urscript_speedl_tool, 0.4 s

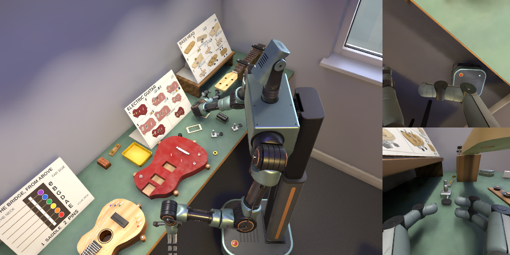R 70 1456 1624, 48 15 87, 88 1 -48, 28, tips 0 -23 130, 12 22 131, -12 22 131. L -161 1434 621, 0 100 0, 3 0 100, 55, tips 0 -28 107, 12 -100 131, -12 -100 131. Base. Camera 1497, -4 74 67, 100 6 0

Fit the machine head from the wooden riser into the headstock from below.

speedl(in_tool([0.011, -0.003, 0.116, 0.00, 0.00, 0.00]), a=5) # right
rq_move(198) # right
set_thumb([0.000, 0.000, 0.000]) # right
set_index([0.000, 0.000, 0.000]) # right
set_middle([0.000, 0.000, 0.000]) # right
speedl(in_tool([0.000, 0.000, 0.000, 0.00, 0.00, 0.00]), a=5) # left
rq_move(143) # left
set_thumb([0.000, 0.000, 0.000]) # left
set_index([0.000, 0.000, 0.000]) # left
set_middle([0.000, 0.000, 0.000]) # left
set_base([0.000, 0.000, 0.000])
